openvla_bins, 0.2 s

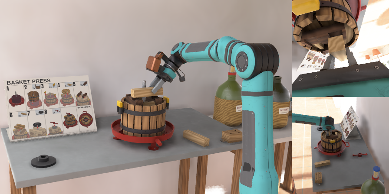R 30 -35 1711, -62 77 -10, 44 25 -86, 33. Base. Camera 660, 4 -97 -26

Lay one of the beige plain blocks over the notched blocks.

128 136 130 128 128 129 0 128 128 128
